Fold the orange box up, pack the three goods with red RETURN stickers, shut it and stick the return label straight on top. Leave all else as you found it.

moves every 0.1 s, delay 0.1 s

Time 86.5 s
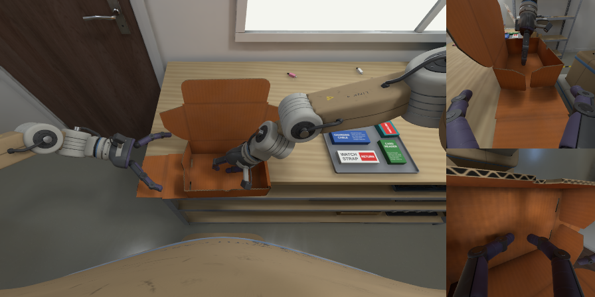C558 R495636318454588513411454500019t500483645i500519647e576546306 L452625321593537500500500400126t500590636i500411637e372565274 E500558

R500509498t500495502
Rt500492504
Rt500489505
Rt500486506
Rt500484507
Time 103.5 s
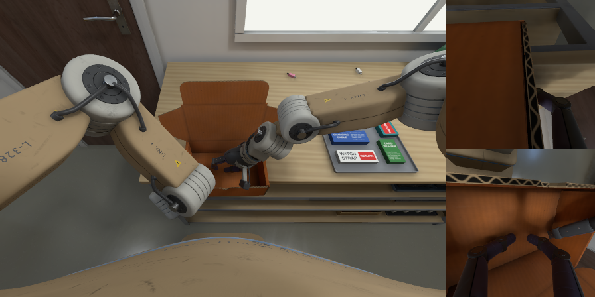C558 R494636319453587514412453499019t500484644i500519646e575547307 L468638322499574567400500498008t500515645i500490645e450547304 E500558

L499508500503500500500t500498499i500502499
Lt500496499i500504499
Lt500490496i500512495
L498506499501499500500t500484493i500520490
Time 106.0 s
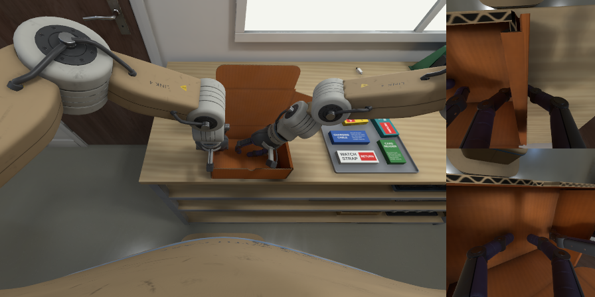C558 R514635333454587515412453502022t500480646i500519646e589542304 L488636337500595531400500501003t500512646i500492645e445538306 E500558

R507510503 L504497502e504506499
L502497499499500500500e502504499
R503509500t500478505 Le500501499
hold
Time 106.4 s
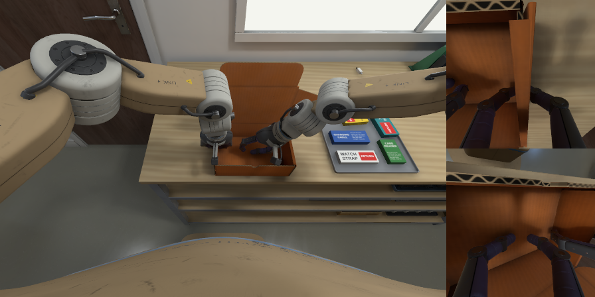C558 R517636335454587516412453503019t500483644i500519646e590542303 L490637340500596528400500500003t500512646i500492645e447542305 E500558

hold
L501496497t500488495i500518491
Rt500476506 L501495497t500496498i500506497
L501493497t500501500i500499500
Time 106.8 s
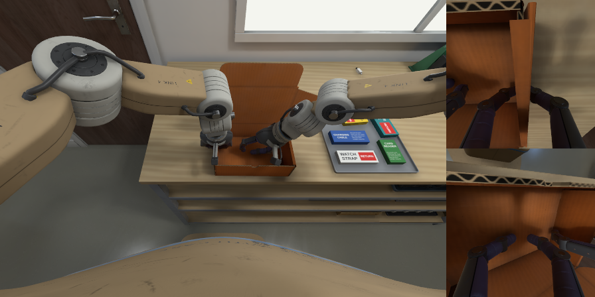C558 R517636335454587516412453503018t500484644i500519646e590543303 L490637340500596528400499501004t500513646i500492645e447542305 E500558

L500492496t500503500i500497500
L499490496t500504500i500495500
Rt500475506 L499486496t500505499i500492500
L499474495501501500500t500503500i500493501
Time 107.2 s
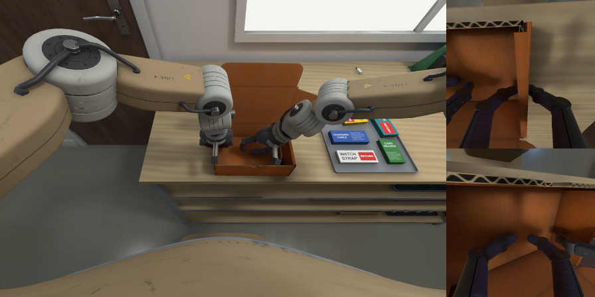C558 R517636336454587516412453503018t500484644i500519646e590543304 L490633339500596528400500501012t500517646i500488646e446540306 E500558

L498463494502501499500
L496458494501501497500
Rt500474506e498506500 L491460496498501494500e473473505
L481473501494502487500i500499500
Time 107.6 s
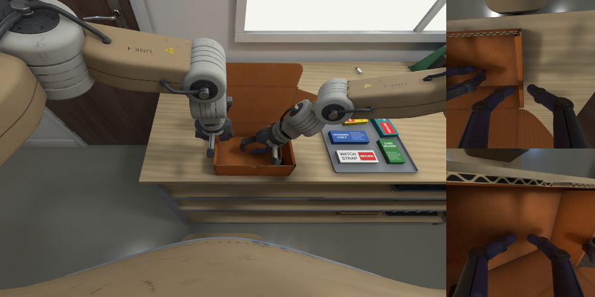C558 R517636336454587516412453503018t500484644i500519646e590543304 L489618337504596529400503502020t500519646i500482646e440531308 E500558

L472488507491503480500
L464498512488504473500
L462504514487504471500
Rt500473506 L464505519487504472500
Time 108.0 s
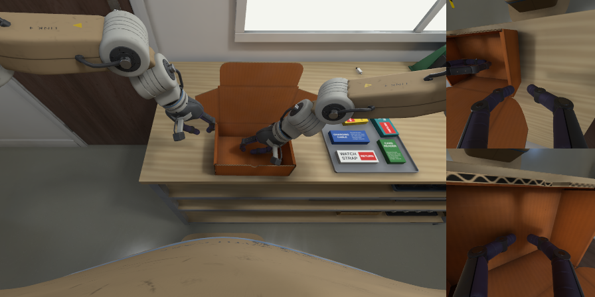C558 R517636336454587516412453503018t500484644i500519646e590543304 L478613340535593515406535504021t500519646i500482646e411530309 E500558

R503507500500500500500 L469505525488505474500
R503508500 L480503530490505480500
Rt500474506 L491502533492505486500e533504512
L503499531494505490500e552504515
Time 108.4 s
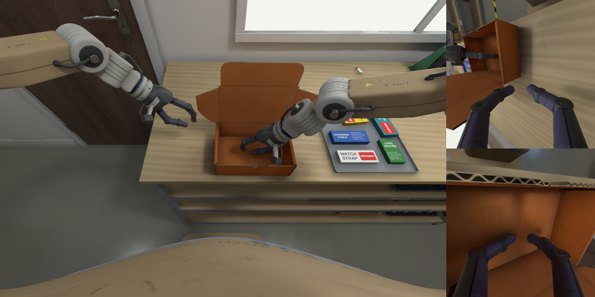C558 R517636336454587515412453503019t500484644i500519646e591543304 L468615351564577496423564501021t500519646i500481646e398540305 E500558

Rt500473506 L514497526496504494500e560511511
L524498512498501496500e544513504
L525499491501498498500e497504499
L521500475504495500500
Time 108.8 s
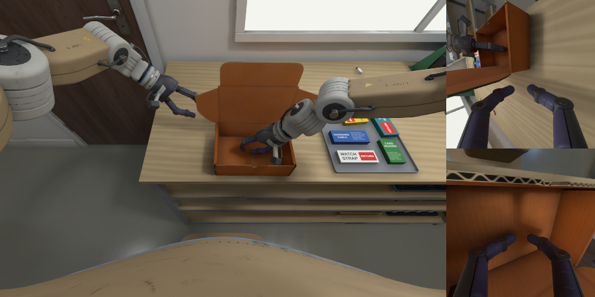C558 R517636336454587515412453503018t500484644i500519646e590543304 L474614359570570489430571501021t500519646i500481646e419543309 E500558

L517498467507493500500
L518496468510491500500e452520482
L526496475511490500500
L530497482510491499500i500496502
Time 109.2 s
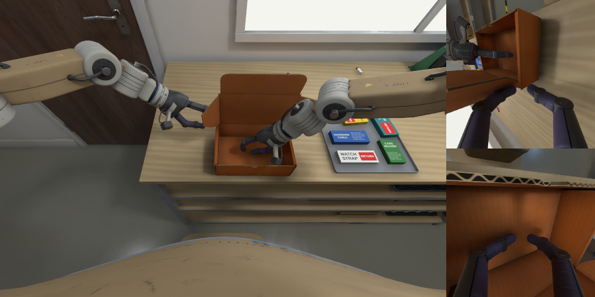C558 R518636336454587515412453503019t500484644i500519646e591543304 L483614347570571506429570501017t500519646i500486645e400547304 E500558

Rt500473506 L524497488507493499500i500493502
L509498489505496500500t500503500i500489502
L487499485502498499500i500489502
R502507500 L472499481501499499500t500506500i500486501
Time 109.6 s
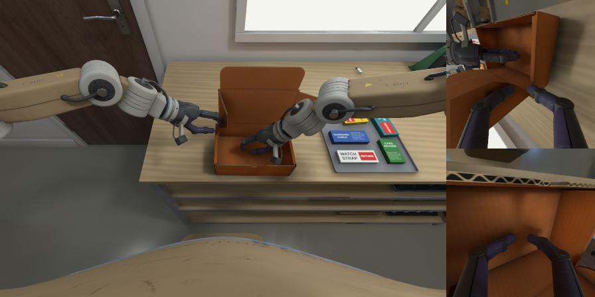C558 R517636336454587515412453503019t500484645i500519646e590543304 L488614342570569519429571502023t500521646i500481647e395552301 E500558

R502503500 L468499482501499498500i500488500
R504495499 L472499485501499497500
R507484497501501499500 L478499488501499496500i500499500
R512472493501501497500t500481502 L481498489501498495500t500503500i500502500
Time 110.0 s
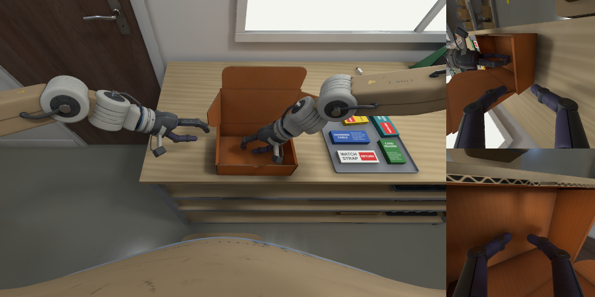C558 R518633336454588515412453503030t500472649i500519646e591542303 L476613335572566522432573501041t500526646i500468647e382553291 E500558

R518461488502500494500t500497500e512466497 L482498489501498495500i500503500
R522457484504500491500t500517497 L481499490502498495500t500505500i500499500
R523463483504501490500t500520496 L481499491502498495500
R521470486503501491500t500515496 L481499491502498495500t500505500i500496500
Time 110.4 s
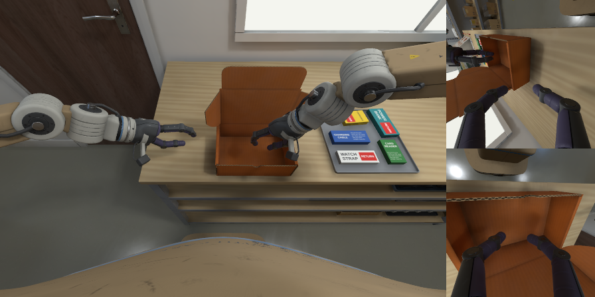C558 R526618330463591520408462502032t500470649i500519646e596529301 L467613331576560526437578501043t500530646i500470647e372554282 E500558

R513482492501500494500t500507498 L482499491502498495500
R507491496500500497500 L482499491501498495500t500505500i500495500
L482500491501498495500t500504500
R501499498500500499500 L483500491502497495500t500507500i500493500
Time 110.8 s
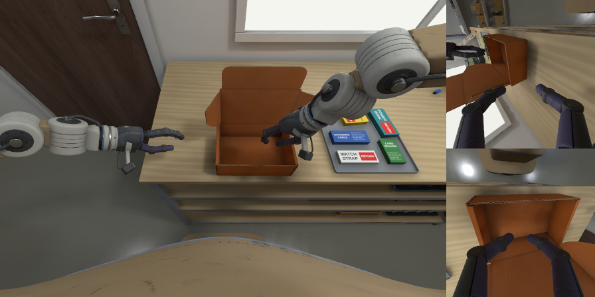C558 R531612328470593522405469502022t500480646i500519646e599521299 L459613328579554529443582500053t500535646i500465647e365554273 E500558

L483499491502497495500
L483499491502498495500
L484499491501498495500
L486499492501498496500
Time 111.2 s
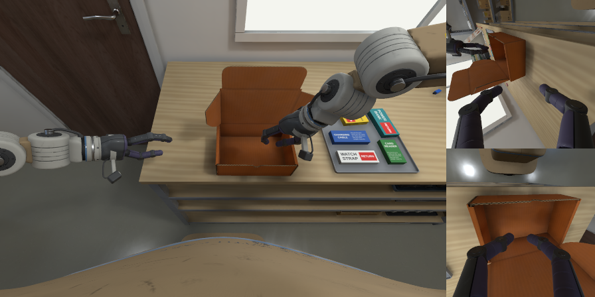C558 R531612328471593522405470502022t500480646i500519646e598521300 L451613324581547534450586501064t500541646i500460647e360553264 E500558

L491499495501499497500
L495500496
L498499498501500499500
hold
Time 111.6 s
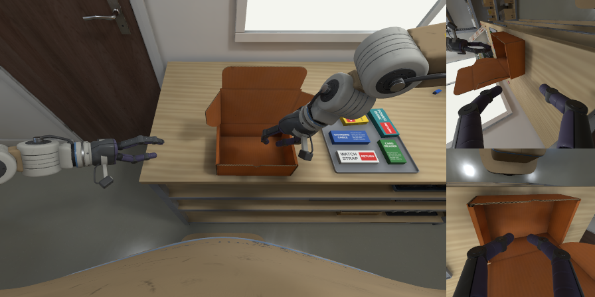C558 R531612328471593522405470502022t500480646i500519646e598521300 L447613323583544535453588501065t500541646i500460647e358552260 E500558

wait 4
L502499498
hold
hold
hold
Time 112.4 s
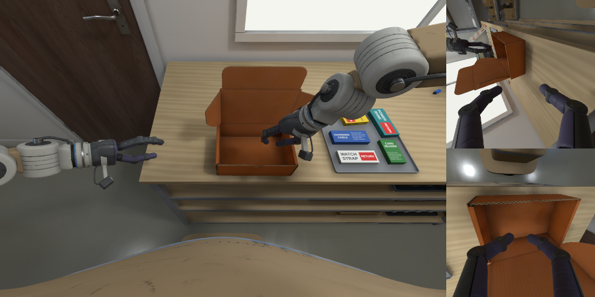C558 R531612328471593522405469502022t500480646i500519646e598521300 L447613322583543536453588501065t500541646i500460647e358552259 E500558

B499495507
B496486521
B493475538
R504498498 B491466551
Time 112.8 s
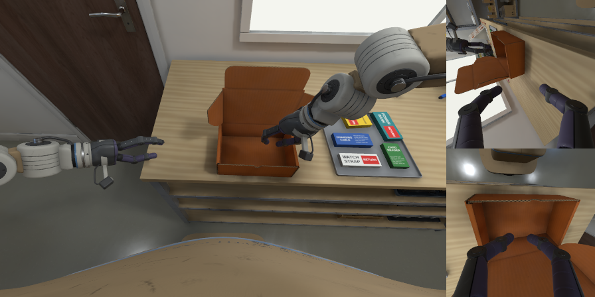C559 R531612327471593522405470502022t500480646i500519646e599521298 L448613322583543536453588501065t500541646i500460647e359552261 E500558

B489460561
B489457565
B490458562
B491463555
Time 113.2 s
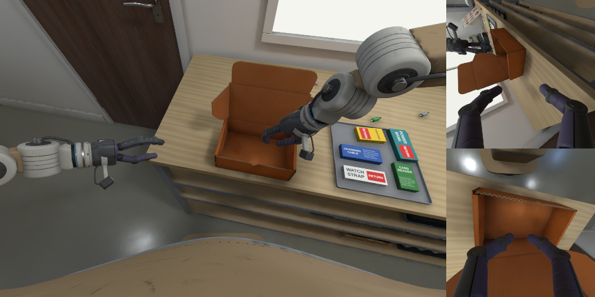C558 R531612328471593522405469502022t500480646i500519646e598521298 L447613323583543536453588501065t500541646i500460647e357552264 E500558

B492471545
B494481530
B497491513
hold
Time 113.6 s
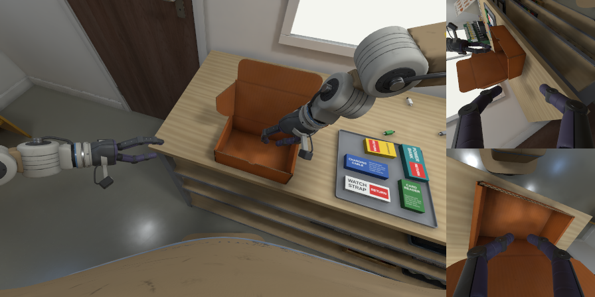C558 R531612328470593522405469502022t500480646i500519646e597521300 L447613323583543536453588501065t500541646i500460647e357552261 E500558

hold
hold
hold
hold
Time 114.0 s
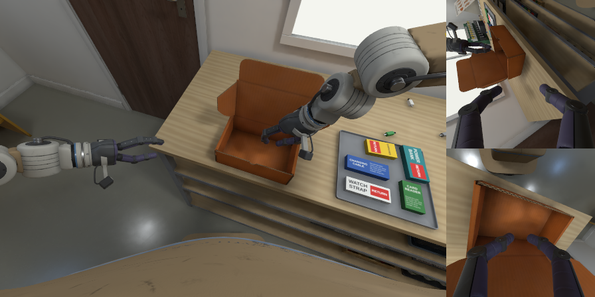C558 R531612328471593522405470502022t500480646i500519646e598521300 L447613322583543536453588501065t500541646i500460647e359552259 E500558

R509499496t500488500i500512500
R517500494t500480500i500521500
R530500489i500518500
R542500485500501499500
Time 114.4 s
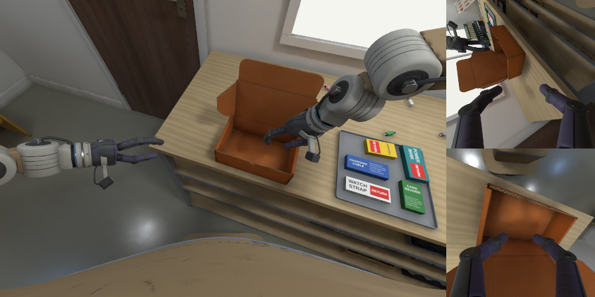C558 R536612326471593522405469502050t500466646i500532647e602521298 L447613322583543536453588501065t500541646i500460647e358552259 E500558

R549500483499502498500t500497500
R550500483499503497500e532499470
R551501482499503496500e531498467
R550500483499503495500e527503467
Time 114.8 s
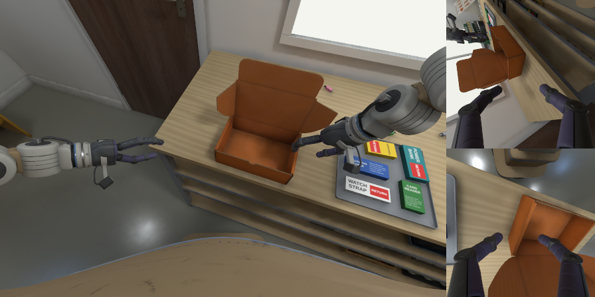C558 R557612319474594522404473506062t500461646i500539647e617522285 L447613322583543536453588501065t500541646i500460647e358552260 E500558

R550501487498504495500e527510465
R551501491498504495500
R553502497498504495500
R553503503499504495500
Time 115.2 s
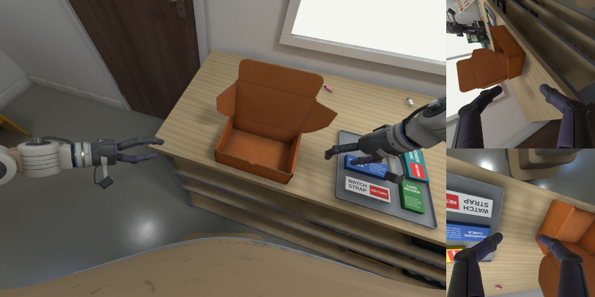C558 R579613314482596521403479512062t500461646i500539647e629525269 L447613323583543536453588501065t500541646i500460647e358552260 E500558

R553503506499504495500
R552503507499504495500
R552503507499503495500
R552503507499503495500
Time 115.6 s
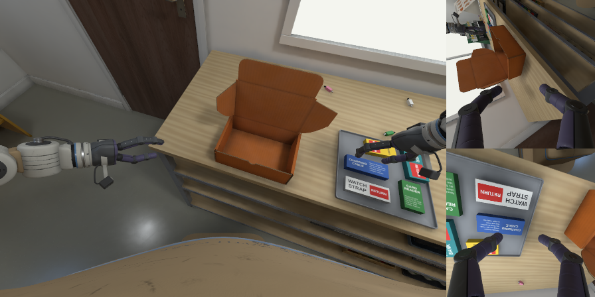C558 R603615317489597520403485517062t500461646i500539647e634528259 L447613323583543536453588501065t500541646i500460647e358552260 E500558

R552503507499504495500
R551503507499504495500
R552502507499504495500
R551502507499504494500
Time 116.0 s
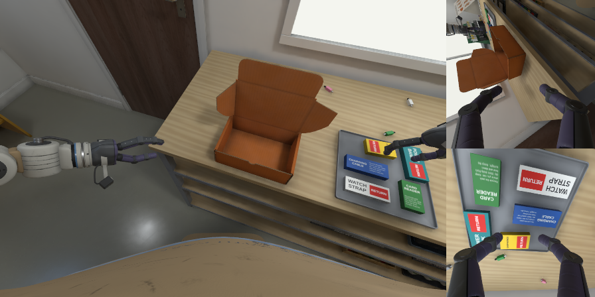C558 R626617320495598518403491523062t500461646i500539647e634529257 L447613323583543536453588501065t500541646i500460647e358552260 E500558

R550502508499504494500
R546502507500503495500
R533501505500502496500
R522500503500502497500
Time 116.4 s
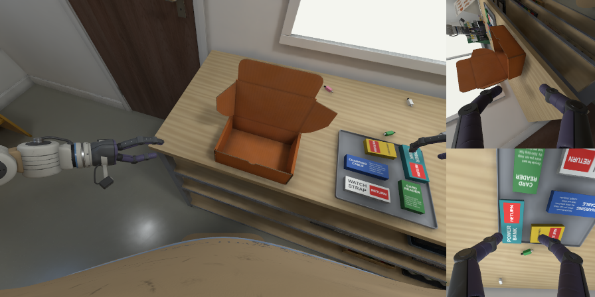C558 R647619323502599517404498527062t500461646i500539647e633530261 L447613323583543536453588501065t500541646i500460647e358552260 E500558

R510499502
hold
hold
hold
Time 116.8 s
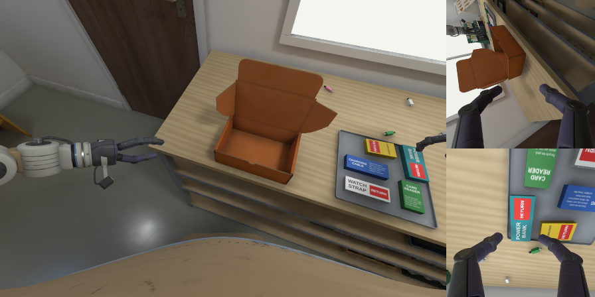C558 R651619324504599517404499529062t500461646i500539647e632530264 L447613323583543536453588501065t500541646i500460647e358552260 E500558

hold
hold
R498498499
R497498500
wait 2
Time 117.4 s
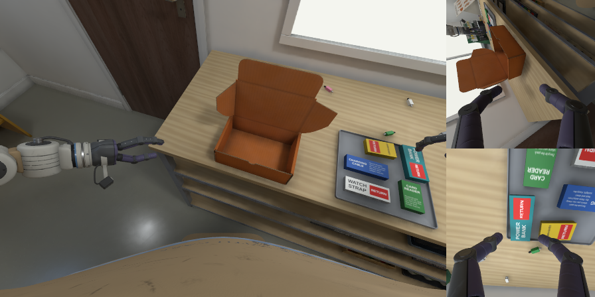C558 R651619324505598517404500529062t500461646i500539647e632530264 L447613323583543536453588501065t500541646i500460647e358552260 E500558

hold
R499506498
R500514497
R500522498
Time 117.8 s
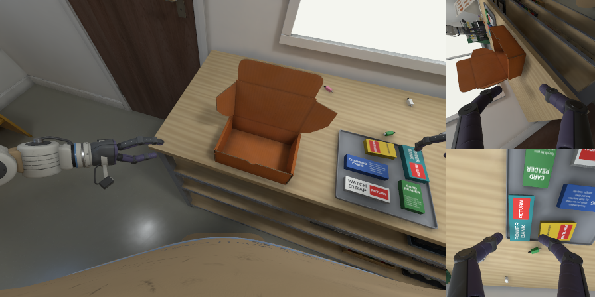C558 R650621324505599517404500529062t500461646i500539647e632530264 L447613323583543536453588501065t500541646i500460647e358552260 E500558

R500528498t500501500i500498500
R500525498t500505500i500493500
R499519498t500503500i500497500
R497510499t500504500i500495500
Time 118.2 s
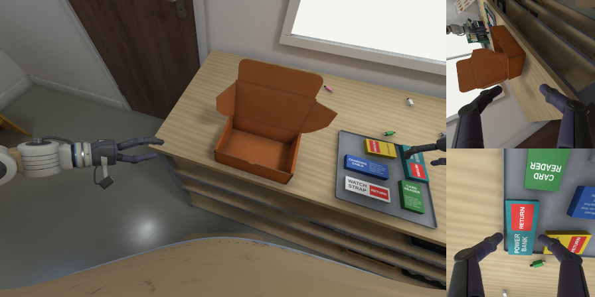C558 R651632323505599516404500529058t500462646i500537647e630535267 L447613323583543536453588501065t500541646i500460647e358552260 E500558

R496504500t500505500i500499500
R496501500t500501500
R496501500500499500500t500505499i500493499
R497501500t500509498i500487497
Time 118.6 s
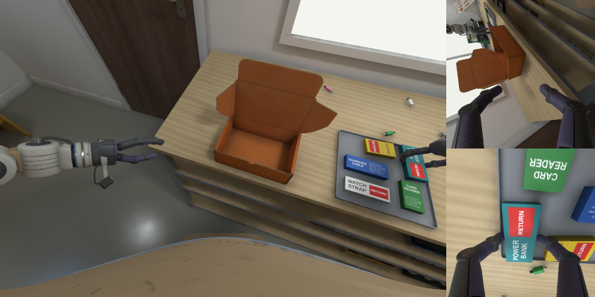C558 R650635323505598517404500529054t500464646i500535647e630537268 L447613323583543536453588501065t500541646i500460647e358552260 E500558

R498501500t500511498i500485497
R498501500
Ri500488498
hold
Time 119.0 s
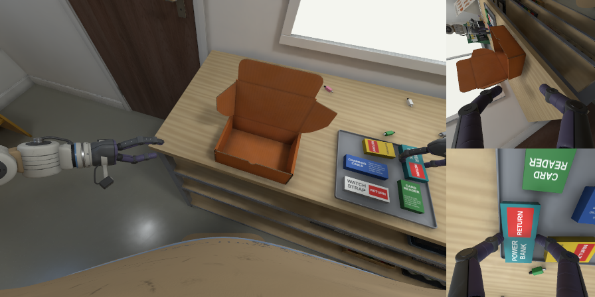C558 R650636324505599516404500528051t500464646i500531646e630537268 L447613323583543536453588501065t500541646i500460647e358552260 E500558

hold
R498496499
R497490499
R494479498
R488469496
